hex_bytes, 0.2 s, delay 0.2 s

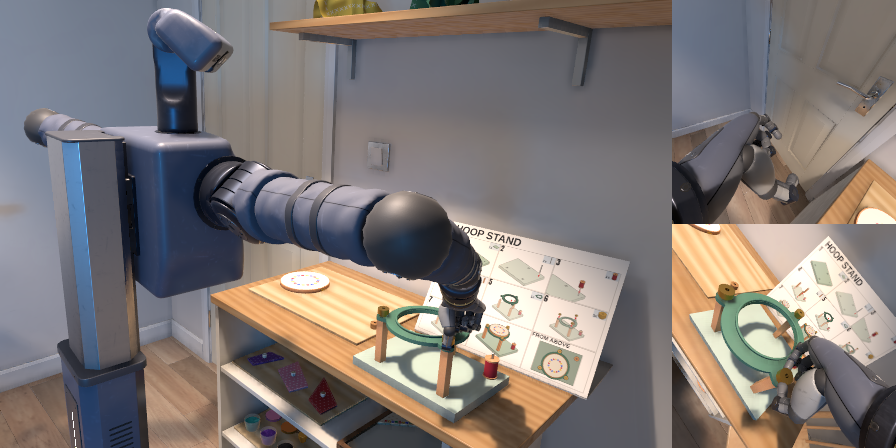R 236 471 876, 0 100 -1, 38 1 93, 9, tips 17 29 106, 18 63 108, 7 44 64, -10 41 57, -22 41 52. L -357 388 1522, 64 71 31, 44 0 -90, 39, tips 15 -10 115, 15 -84 116, 6 -43 74, -10 -40 66, -21 -39 60. Base. Camera 600, 1 26 96, 100 -4 0

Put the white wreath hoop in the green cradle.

8087FB80B7EA80CAC2FFF800800800800800800800800800800800800800800800800800800800800800983800800800800800800800800800800800800800800800800800800
